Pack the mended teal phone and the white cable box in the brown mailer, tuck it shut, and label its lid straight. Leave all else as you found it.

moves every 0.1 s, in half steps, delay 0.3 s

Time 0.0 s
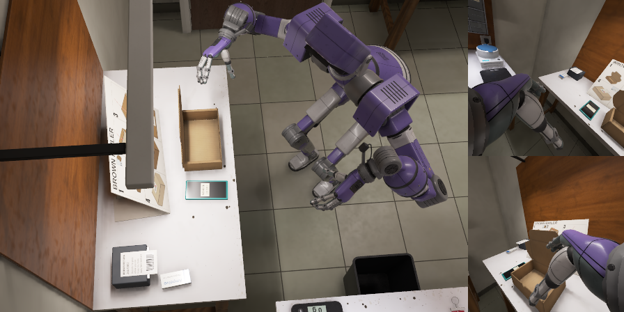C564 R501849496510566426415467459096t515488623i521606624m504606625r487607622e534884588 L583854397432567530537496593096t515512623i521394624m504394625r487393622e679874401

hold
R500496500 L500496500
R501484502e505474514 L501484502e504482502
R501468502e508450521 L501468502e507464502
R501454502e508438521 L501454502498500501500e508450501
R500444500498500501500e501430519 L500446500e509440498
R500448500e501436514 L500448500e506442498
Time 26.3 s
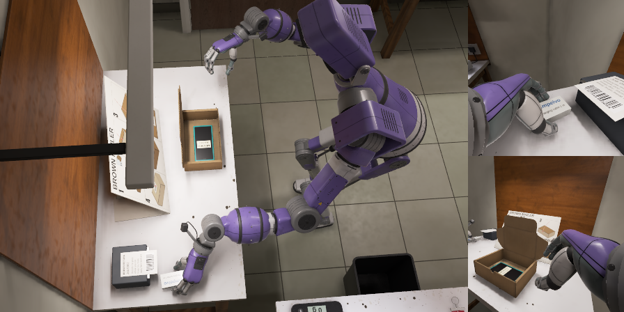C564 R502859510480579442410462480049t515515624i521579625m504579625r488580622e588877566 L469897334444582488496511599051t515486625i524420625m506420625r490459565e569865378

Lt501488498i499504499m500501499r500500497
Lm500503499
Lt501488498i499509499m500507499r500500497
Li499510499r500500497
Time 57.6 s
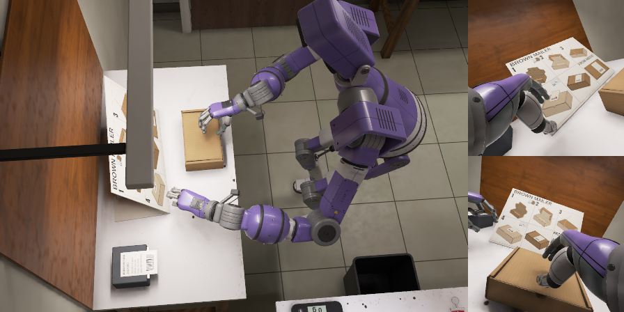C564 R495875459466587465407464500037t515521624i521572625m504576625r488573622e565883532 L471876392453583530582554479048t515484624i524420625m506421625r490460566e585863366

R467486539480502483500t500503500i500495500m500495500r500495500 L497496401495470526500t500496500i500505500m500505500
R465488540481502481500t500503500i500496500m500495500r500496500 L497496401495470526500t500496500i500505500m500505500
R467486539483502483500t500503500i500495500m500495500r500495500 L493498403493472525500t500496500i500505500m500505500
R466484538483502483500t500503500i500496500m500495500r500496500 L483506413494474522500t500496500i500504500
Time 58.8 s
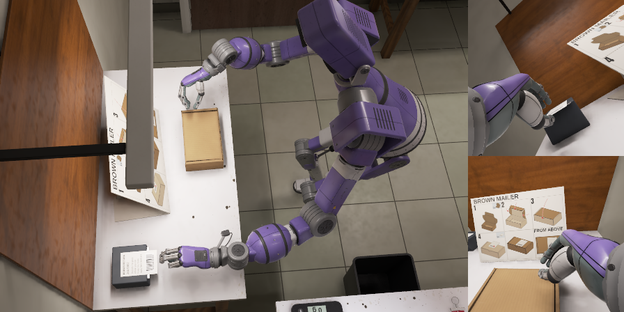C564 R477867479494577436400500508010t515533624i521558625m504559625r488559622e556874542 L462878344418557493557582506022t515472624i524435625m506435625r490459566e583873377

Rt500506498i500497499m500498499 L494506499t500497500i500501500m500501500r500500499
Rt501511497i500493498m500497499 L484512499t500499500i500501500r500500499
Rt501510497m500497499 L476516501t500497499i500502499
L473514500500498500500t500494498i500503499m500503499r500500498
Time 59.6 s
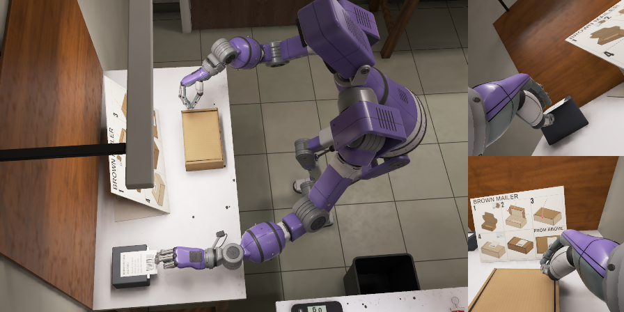C564 R477867479495577436400500509000t516543622i521553624m504555624r488559622e556874541 L458881344419558493557582506018t515469623i524436625m506435625r490460565e576873381

L491500502500500500500t500495499i500502500m500503499r500500499
Lt500501500i500499500m501500500r500500501
Lt500496500i500502500m500502499r500500499
Lt500502501m500501500r500500501
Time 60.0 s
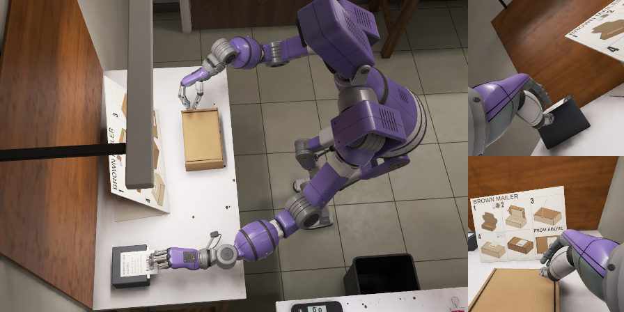C564 R477867479495577436400500509007t515535624i521558625m504558626r488559622e556874541 L454881344419557492557582506019t515470624i524436625m506436625r490460565e571870383

Lt500498501i500504501m500504501
Lt500498501
Lt500496500i500504500m500504500
Lt500495500i500507500m500506500
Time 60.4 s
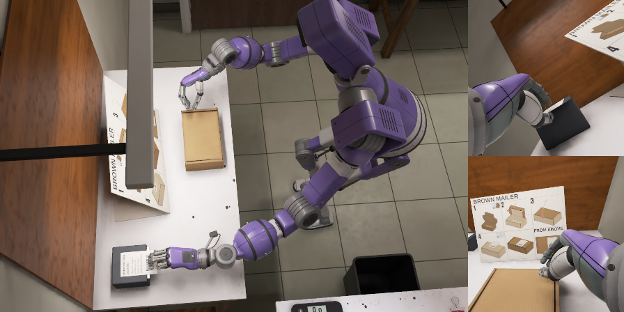C564 R477867479495577436400500509008t515535625i521558625m504558626r488559622e556874541 L453881344418557492557582506015t515467624i524437625m506438624r490460565e570870383

Lt500495500i500507500
Li500506500m500505500
Lt500496500i500506499m500505500
Lt500494499i500502499m500501499
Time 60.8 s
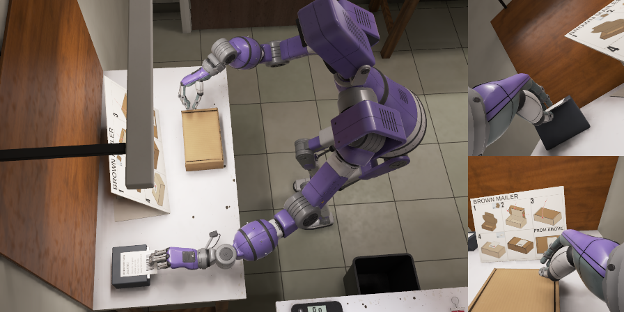C564 R477867479495577436400500509008t515535625i521558625m504558626r488559622e556874541 L453881344418557492557582506007t515464624i524441626m506442625r490460566e570870383

Lt500495498i499504498m500502498
Lt501489496i498506498m499505497r500500498
Lt501486494i497509497m499508496r500500497
hold
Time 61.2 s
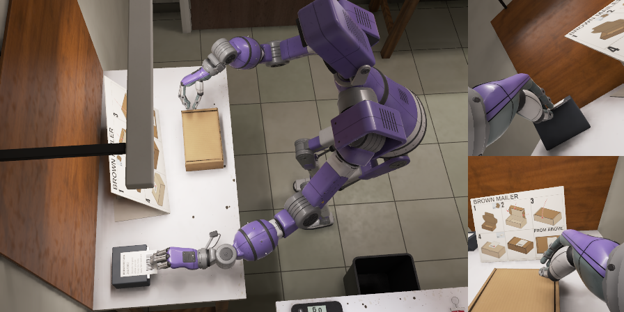C564 R477867479495577436400500509008t515535625i521558625m504558626r488559622e556874541 L454881344418557492557582506002t515463625i525446626m507446626r490460566e570870383

Lr500500497
R500500500 Li498509496r500500497
Lt501488496
Lr500500497
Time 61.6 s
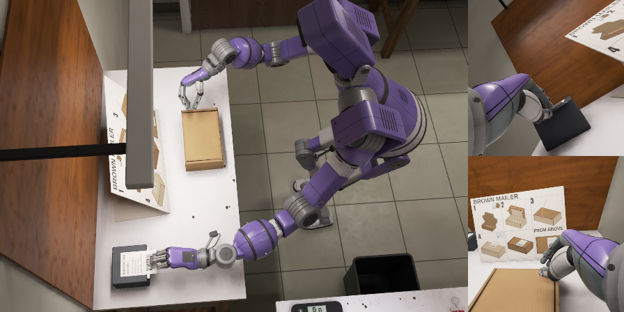C564 R477867479495577436400500509008t515535625i521558625m504558626r488559622e556874541 L453881344418557492557582506000t515460624i523447626m506446625r490460563e570870383

L502502499
L503494498
L510482497m500508496r500499498
L523462498
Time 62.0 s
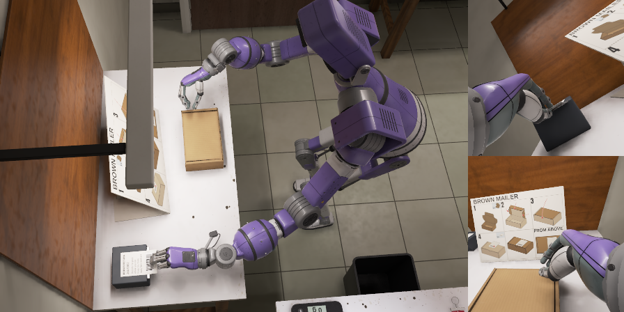C564 R477867479495577436400500509008t515535625i521558625m504558626r488559622e556874541 L453881344418557492557582506000t515460624i523447626m506446625r490460560e570870383

L534444500
L534430502i499507498m499506497r500499499e566472421
L531424505e560456419
L526426515e541470450
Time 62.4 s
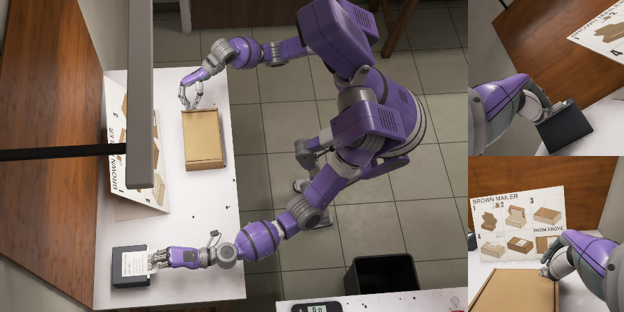C564 R477867479495577436400500509008t515535625i521558625m504558626r488559622e556874542 L455877344419557492557582506000t515459624i523448625m507448625r490459557e574870380

L521428525r500499499
L519442543
L522468571
L525490595
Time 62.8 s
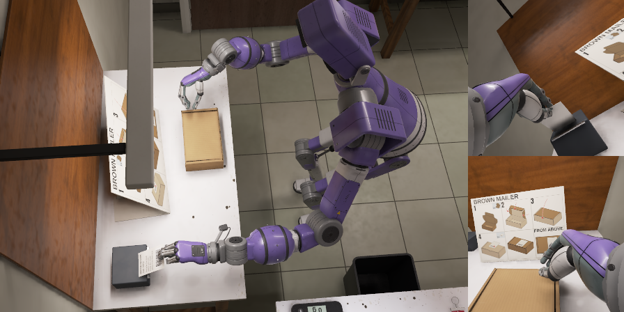C564 R477867479495577436400500508008t515535625i521558625m504558626r488559622e556874541 L462862345419557492557582505000t515459624i524449625m507448625r490458557e586864366

L525500608
L524502611497500500500
L523504609
L524504611
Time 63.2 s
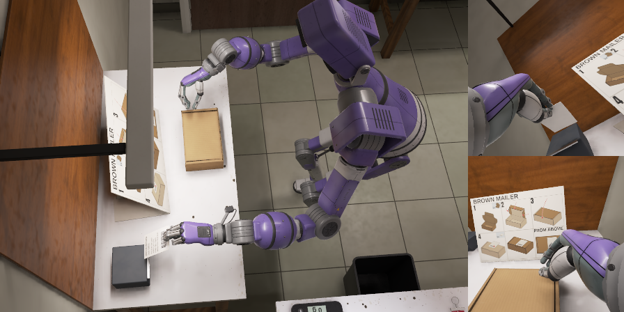C564 R477867479495577436400500509008t515535625i521558625m504558626r488559622e556874542 L466855359419558492557582506000t515459624i524449625m507448625r490457556e586875377

L524502611
L523504609e515526568
L523504609e520518545
L524504611e522516536
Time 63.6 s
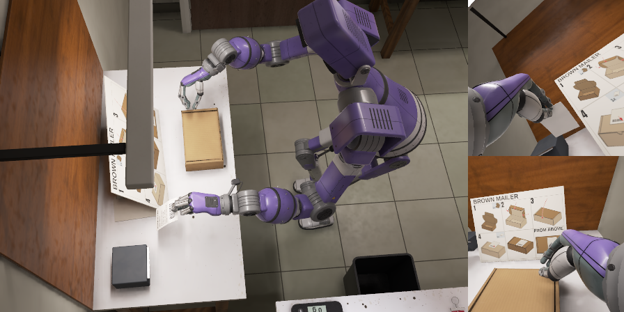C564 R477867479495577436400500509008t515535625i521558625m504558626r488559622e556874541 L471855382419558491557582505000t515459624i524449625m507448625r490457556e587886396

L524504611e519512536
L526504613e515510534
L523504609e511508532
L524504611497500500500e507506530
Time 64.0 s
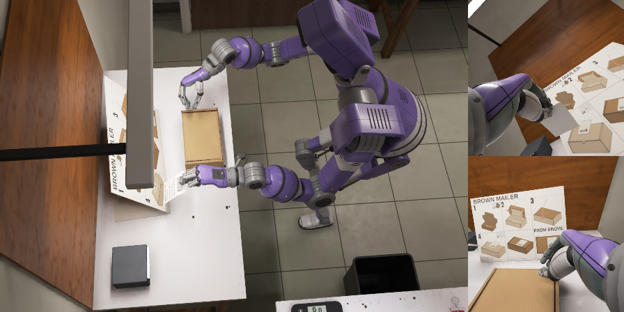C564 R477867479495577436400500509008t515535625i521558625m504558626r488559622e556874541 L476856404419558491557582505000t515459624i524449625m507448625r490457556e590890408

L524504611e502502526
L524504611e495500524
L524504611500502500500e488498521
L524504607e479496515
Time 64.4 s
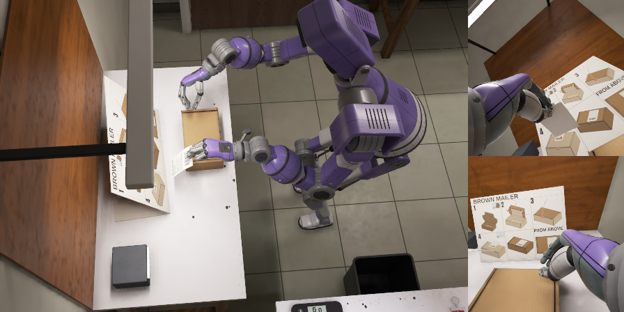C564 R477867479495577436400500509008t515535625i521558625m504558626r488559622e556874541 L481857428419558491557582505000t515459624i524449625m507448625r490457556e593892415

L522506605e469492512
L521512589e468490504
L513522558e476492491
L505524524e488496484
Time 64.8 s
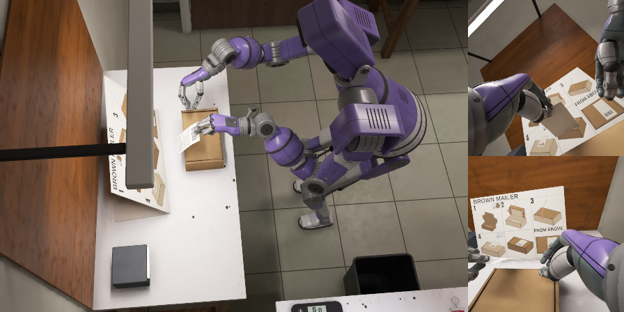C564 R477867479495577436400500509008t515535625i521558625m504558626r488559622e556874541 L486857451419557491557582504000t515459624i524449625m507448625r490457556e591892420

Le496498488
L500504500
hold
hold
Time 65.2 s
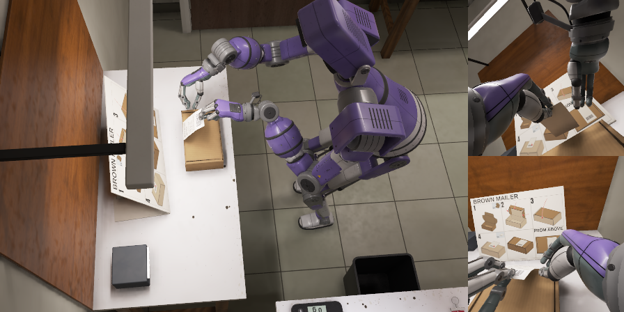C564 R477867479495577436400500509008t515535625i521558625m504558626r488559622e556874541 L489861464419557491557582504000t515459624i524449625m507448625r490457556e586890419

L500502500503498500500e496500498
L500504500506496501500e495498496
L500508500508496501500e496498495
L501514502510496500500e500498493
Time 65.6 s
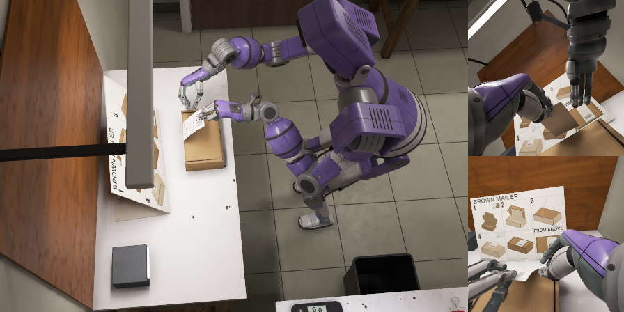C564 R477867479495577436400500509008t515535625i521558625m504558626r488559622e556874541 L489862464419558491557582504000t515459624i524449625m507448625r490457556e586890419

L507520502e502500489
L513522501e504500482
L520528500e507502475
R500500497 L523528501e512502479
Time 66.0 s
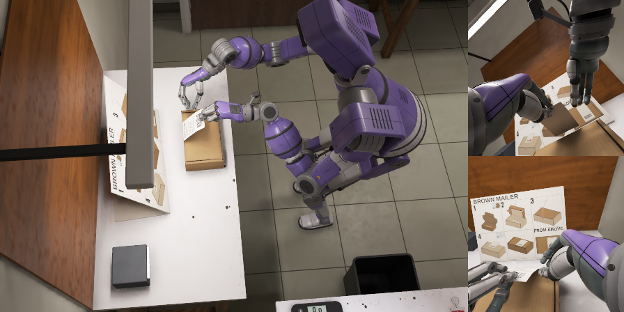C564 R477867479495577436400500509008t515535625i521558625m504558626r488559622e556874541 L489863464419557492557582510000t515459624i524449625m507448625r490457556e585890418

R500506483 L522530503
R500514463 L520530503
R499522441 L518536501
R500526428500498500500 L516536501
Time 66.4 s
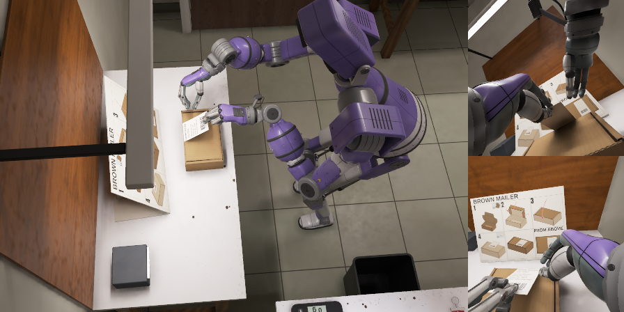C564 R477867479495577436400500509008t515535625i521558625m504558626r488559622e556874541 L492869464419557492557582511000t515459624i524449625m507448625r490457556e587890414

R499528424 L511530502
R499530431500498500500 L508524501
R500532453 L503512500
R499536476
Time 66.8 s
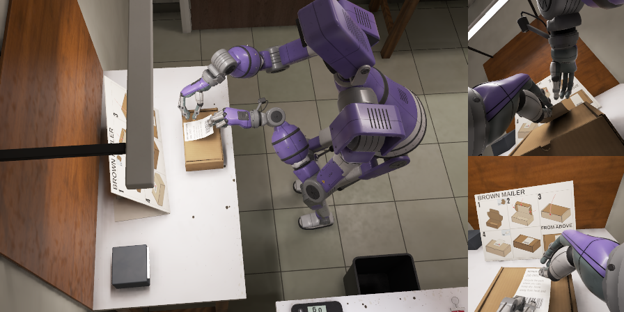C564 R477871468495577436400500508008t515535625i521558625m504558626r488559622e555876534 L496875465419557492557582511000t515459624i524449625m507448625r490457556e592892412

R500532493 L500500500
R500522500
R503516500500500500500
hold
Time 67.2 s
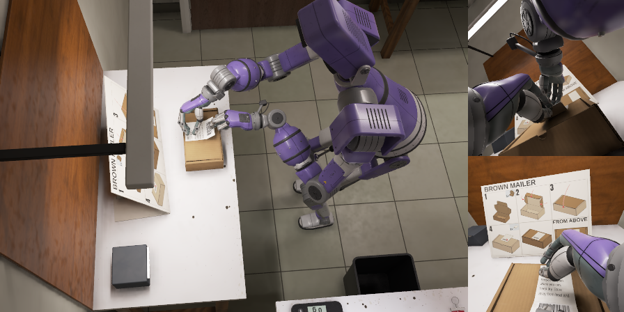C564 R477879457496577436400500507008t515535625i521558625m504558626r488559622e556878528 L497878465419558492557582511000t515459624i524449625m507448625r490457556e594892412

hold
Lt501491497i499505498m499504498
Rr499502502 Lt500497499i500502499m500501499
Rr498502502 Lt500501500i500499500m500499500
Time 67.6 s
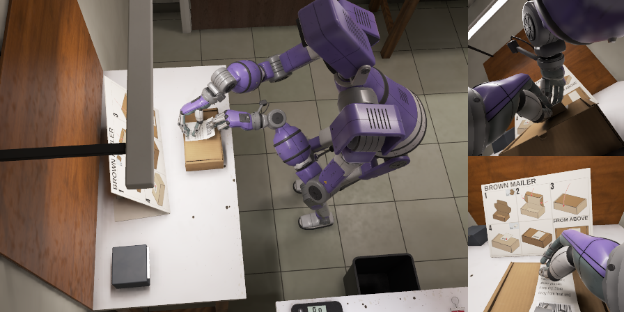C564 R477879457494576436400498507008t515535625i521558625m504558626r488558621e557879528 L497878465419558492557582511000t515459624i524449625m507448625r490457556e594892412

Lt500501500i500498500m500499500
Lt500502500i500498500m500498500
Lt500503500i500497500m500497500
Lt500506500i500493500m500494500r500501502
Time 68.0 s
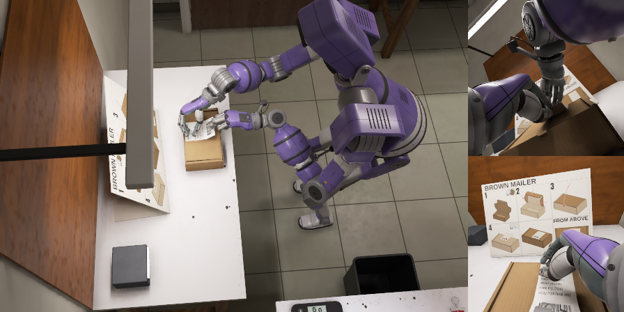C564 R477879457494577436400498507008t515535625i521558625m504558626r488558621e557879528 L497878465419558492557582511000t515460624i524448625m507447625r490457556e594892412

Rr499503502 Lt500507500r500501505
Lt500507500r500503506
Lt500506500r500502506
Lt500506500i500497500m500498500r500501505
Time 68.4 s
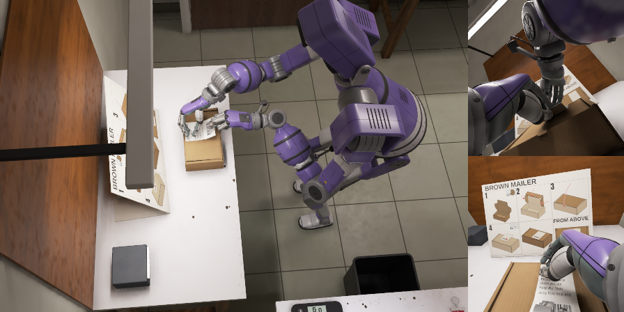C564 R477879457494577436400498507008t515535625i521558625m504558626r488558621e557879528 L497878465419558492557582511004t515463624i524445625m506444625r490457556e594892412

Lr500500504
Rr498504502 L503500500
L514498502
L527496503t500498501
